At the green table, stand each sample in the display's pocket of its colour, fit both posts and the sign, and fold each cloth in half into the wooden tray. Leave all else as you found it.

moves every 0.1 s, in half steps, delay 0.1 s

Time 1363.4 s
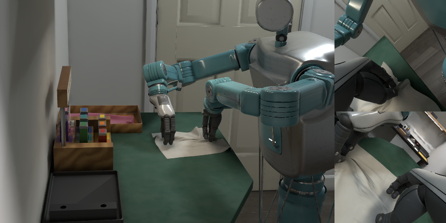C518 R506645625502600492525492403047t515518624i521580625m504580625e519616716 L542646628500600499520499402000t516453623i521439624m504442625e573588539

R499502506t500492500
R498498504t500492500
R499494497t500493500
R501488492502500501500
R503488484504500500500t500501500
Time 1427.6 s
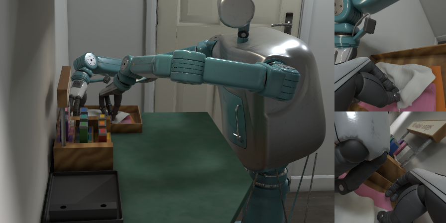C518 R428643652495597475484475405033t515523624i521570625m504570625e484617733 L457642662499600500585501448000t514463625i519451625m504455625e519579591

Rt501498501
hold
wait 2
L497498501
Rt501497500 L497496501
L499492502
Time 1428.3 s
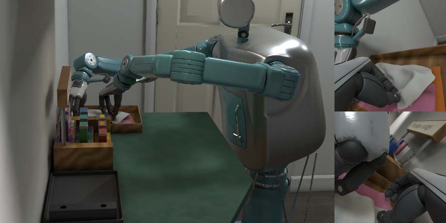C518 R428643652495597475484475405032t515523625i521570625m504570625e484617733 L457642663500600500585500448000t514464625i518451625m504455625e518579591

L497486503
L496480505
L494478504
L494478504
L496478505
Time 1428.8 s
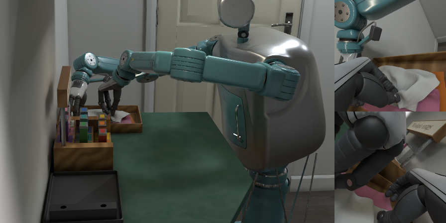C518 R428643652495597475484475405032t515523624i521570625m504570625e484617733 L456637663500600500585500448000t514464625i518451625m504455625e519577592

L496476505
L496478505e501486507
L494482504e501486509
L495486502
hold
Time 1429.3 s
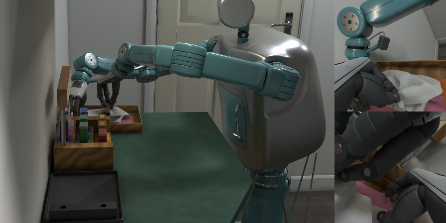C518 R428643652495597475484475405032t515523624i521570625m504570625e484617733 L454632665500600500585500447000t514464625i518451625m504455625e519574594

hold
L500500500
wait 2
R501502498
R501496498498500499500
R501488498
R501478498
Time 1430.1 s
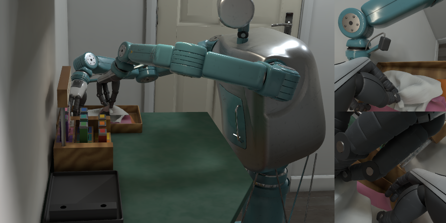C518 R428642652496597475484474405034t516522625i521570625m504570625e483617733 L454631665500600500585500447000t514464625i518451625m504455625e519574594

R501466498t500501500
R500458500t499502500
R502450512
R503444523
R505450539503502499500
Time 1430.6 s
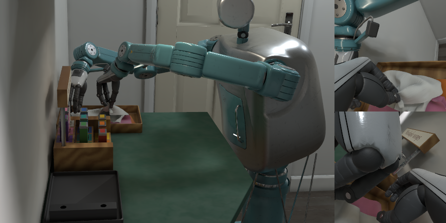C518 R428632653496597474484474405033t515523625i521570625m504570625e482613734 L454631665500600500585500447000t514464625i518451625m504455625e519574594

R504460552505502498500
R505472559505502498500
R505478563507502499500
R505482563507502499500 L497504501499500497500
R505480563507500499500 L496506500497500497500
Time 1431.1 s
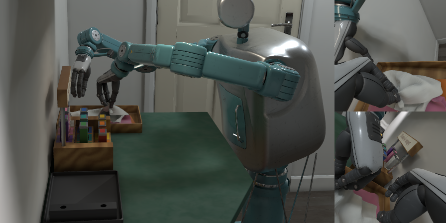C518 R430623668496598479481479404033t515523625i521570625m504571625e483609743 L454631665500600500585500447000t514464625i518451625m504455625e519574594

R505480565507500499500e509482541 L493510501496498494500
R505480565507502499500e509480539 L493512501496496494500
R505482563508502497500e511484535 L491514501496496494500
R505484559506502496500e509486530 L489516500496494494500
R501490538 L489516500496492494500
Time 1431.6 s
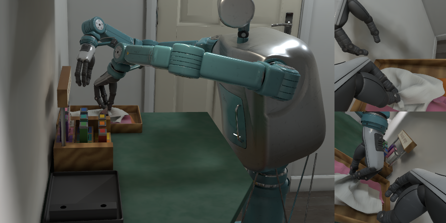C518 R431618686497599485480485403033t515523625i521570625m504571625e485605754 L453634665505600497586494450000t515464625i518451625m504455625e518576598

L488514502496492494500e493518521
L486514503498492495500e491526522
L484514502497494497500e491526522
L482512505497494497500e493522525
L480510507499494497500e494520528
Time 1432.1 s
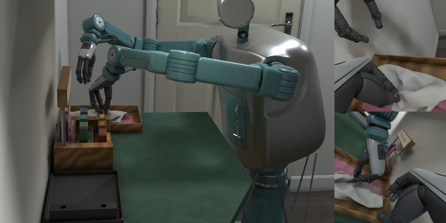C518 R431617689498599486479486403033t515523625i521570625m504571625e486604756 L449638665510599495589488456000t515463625i518451625m504455625e516581603

L480508507499494497500e496520529
L482508505498494499500e497518527
L482508505500494500500e499516523
L485506504500494500500e498514521
L486506503e498514519
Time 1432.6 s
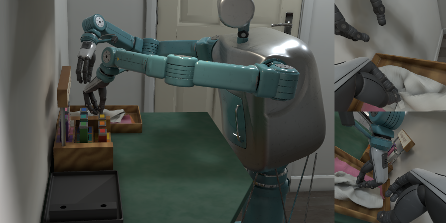C518 R431617689498599486479486403033t515523625i521570625m504571625e486604756 L444640667513599495591486461000t515463625i518451625m504455625e515586611

L486504503499496502500e499512517
L491502501
L497502501500498500500
hold
hold
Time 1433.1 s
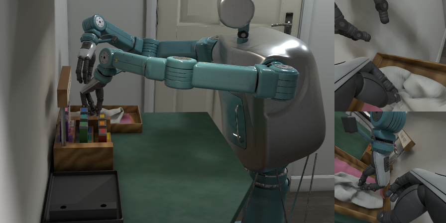C518 R431617689498599486479486403033t515523625i521570625m504571625e486604756 L442641667513599495592486464000t515463625i518451625m504455625e514588614

Lm500505497
L500498500t502484494i502507497m500498499
Lt501499498i503494500m500488500
Lt500510499i502484500m500483501
Lt499513500i502483501m501480501
Li501486500m501485500
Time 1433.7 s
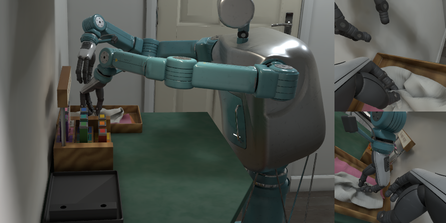C518 R431617689498599486479486403033t515523625i521570625m504571625e486604756 L442641667513599495592486464003t516463624i520445625m504445625e514588614

Lt500505500i501494500m500493500
Li500499499
hold
Li500501500
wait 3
L500498500
L500494500
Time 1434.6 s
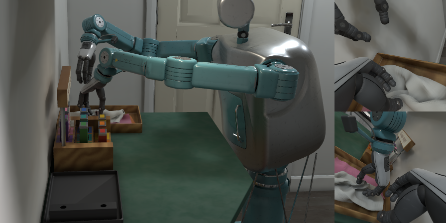C518 R431617689498599486479486403033t515523625i521570625m504571625e486604756 L442641667513599495592486464027t515474624i521432625m504432625e514588614

L500492500
L500488500
L500484500
L500478500
L507474499
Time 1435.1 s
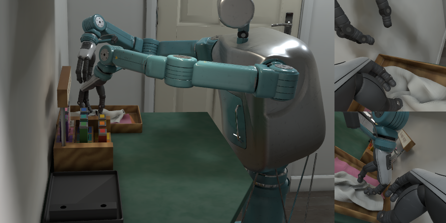C518 R431617689498599486479486403033t515523625i521570625m504571625e486604756 L442638667513599495592486464027t515474624i521432625m504432625e514587614

L515472496
L525480493501498503500
L531488494502496505500
L535496493503494508500
L538502492504494506500
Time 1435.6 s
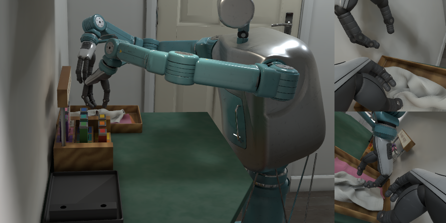C518 R431617689498599486479486403033t515523625i521570625m504571625e486604756 L447632666510599496593489465027t515474624i521432625m504432625e515583607

L538506492502494505500e506508455
L536504492502494505500
L536504492503494508500
L536506492503494508500
L533510495502494505500
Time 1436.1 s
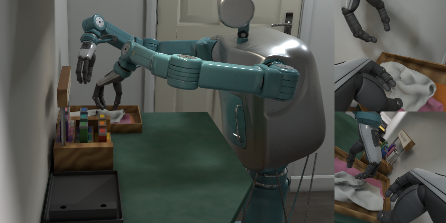C518 R431617689498599486479486403033t515523625i521570625m504571625e486604756 L456633664503600499595497470027t515474624i521432625m504432625e517583595

L528516495502494505500
L523526497
L515532496
L509534499500500500500
L504534500
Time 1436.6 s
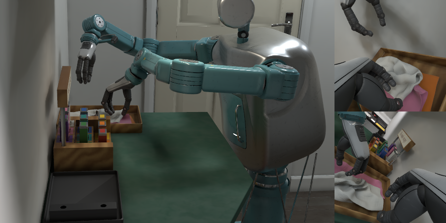C518 R431617689498599486479486403033t515523625i521570625m504571625e486604756 L463638663499600501597501474027t515474624i521432625m504432625e518585589

L502522501
hold
hold
hold
Lt500495500i500505500m500505500
hold
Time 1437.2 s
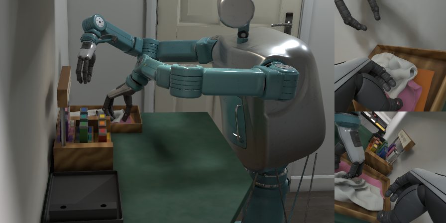C518 R431617689498599486479486403033t515523625i521570625m504571625e486604756 L464643663499600501597501474027t515474624i521433625m504432625e518588589

Li500505500m500505500
Lt500496500i500506500m500505500
Lt500497500i500505500m500505500
Lt500496500i500506500m500506500
Lt500496500i500506500m500506500
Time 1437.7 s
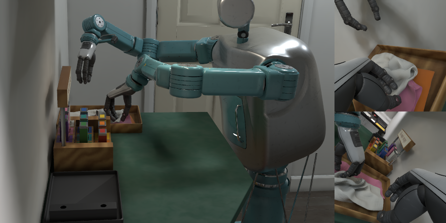C518 R431617689498599486479486403033t515523625i521570625m504571625e486604756 L464643663499600501597501474012t515468624i521441626m504440626e518588589

Lt500496500i500506500m500506500
Lt500496500i500506499m500506499
Lt500496500i500506499m500506500
Lt500496500i500505499m500506500
Lt500495500i500505499m500505500
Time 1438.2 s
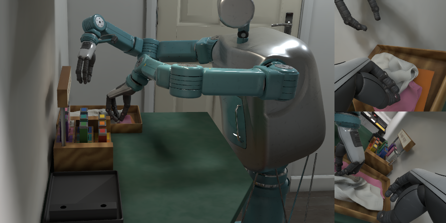C518 R431617689498599486479486403033t515523625i521570625m504571625e486604756 L464643663499600501597501474000t515463625i521449626m504449626e518588589

Lt500494500
Lt500493500
Lt500492499
Lt501492497i499506498m501502499
Lt501486494i498509496m501505497
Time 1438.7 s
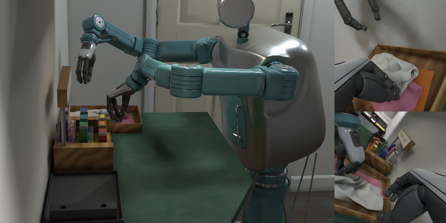C518 R431617689498599486479486403033t515523625i521570625m504571625e486604756 L464643663499600501597501474000t515459626i522451625m504453626e518588589

Lt503479491i498514494m501507496
Lt503478491i498515493
hold
hold
hold
hold
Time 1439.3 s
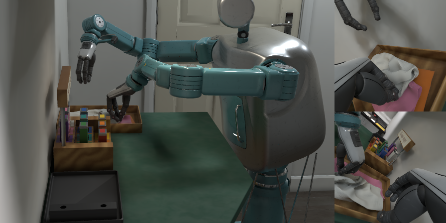C518 R431617689498599486479486403033t515523625i521570625m504571625e486604756 L464643663499600501597501474000t513458625i519452625m504454625e518588589

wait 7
L502498501
L502496501499500497500
L502492501498500495500
L502488501499500493500
L504484500498500490500
L504480500497500488500
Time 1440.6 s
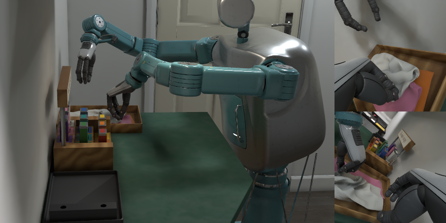C518 R431617689498599486479486403033t515523625i521570625m504571625e486604756 L464641663503600500597497474000t513458625i519452625m504454625e518587590

L504478500497500488500e498478514
L504478500497498488500
L506480501497498488500t502498500i502498501m500496501
L506480502497500488500
L504484502498500490500m500497500
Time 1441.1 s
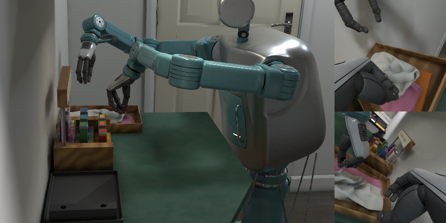C518 R431617689498599486479486403033t515523625i521570625m504571625e486604756 L466635663515599496596485475000t514459625i520450625m504452625e517582593

L504486500499500493500t501497499i500501500
hold
L500498500
Lt501497499i500502499
hold
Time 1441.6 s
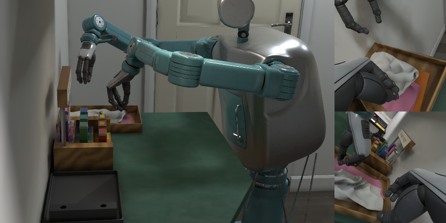C518 R431617689498599486479486403033t515523625i521570625m504571625e486604756 L467633663519598496595481475000t514458625i521449626m504450625e517581595

hold
Lt501496499i499503499
hold
hold
Lt501497499i500502499
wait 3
Li500503499m500501499
hold
hold
Lt501497498
hold
hold
L498502499
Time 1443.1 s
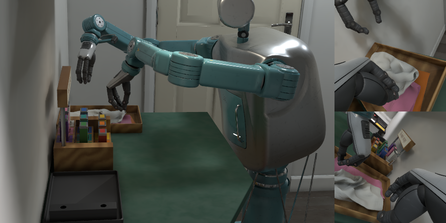C518 R431617689498599486479486403033t515523625i521570625m504571625e486604756 L467633663519598496595481475000t514458624i522449626m504450625e517581595

L496506498499498502500t500502500i500497500m500495501
L495510496499494502500t500514501i501486501m500487501
L493514495500492504500t500523501i500479501m500474503
L492518494501490507500t500521500i500479500m500482500
L491518496501490507500m500488499
